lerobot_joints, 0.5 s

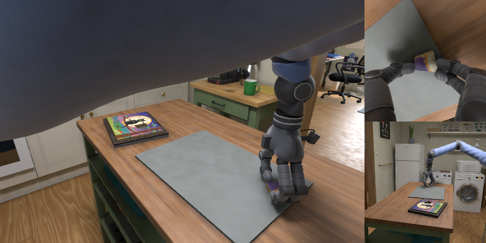R joints 125 49 -131 107 -72 17 -91, 731 -392 24, -1 -2 -100, -59 -80 2, 43, tips 0 -34 159, 15 32 160, -15 32 161. Torso joints 581. Base. Camera 259 -584 403, 60 70 -39, 76 -65 0
{"j1.pos": 124.6, "j2.pos": 48.7, "j3.pos": -131.3, "j4.pos": 107.0, "j5.pos": -71.5, "j6.pos": 16.7, "j7.pos": -90.9, "grip.pos": 28, "thumb_x.pos": 0.0, "thumb_y.pos": -33.7, "thumb_z.pos": 158.8, "index_x.pos": 15.2, "index_y.pos": 31.8, "index_z.pos": 160.5, "middle_x.pos": -15.2, "middle_y.pos": 32.3, "middle_z.pos": 160.6, "t1.pos": 581.2, "forward.pos": 0.0, "left.pos": 0.0, "turn_left.pos": 0.0}

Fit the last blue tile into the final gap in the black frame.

{"j1.pos": 125.0, "j2.pos": 48.8, "j3.pos": -131.2, "j4.pos": 107.0, "j5.pos": -71.9, "j6.pos": 17.0, "j7.pos": -91.0, "grip.pos": 18, "thumb_x.pos": 0.0, "thumb_y.pos": -25.9, "thumb_z.pos": 157.0, "index_x.pos": 15.2, "index_y.pos": 26.9, "index_z.pos": 158.8, "middle_x.pos": -15.2, "middle_y.pos": 27.4, "middle_z.pos": 158.6, "t1.pos": 581.2, "forward.pos": 0.0, "left.pos": 0.0, "turn_left.pos": 0.0}
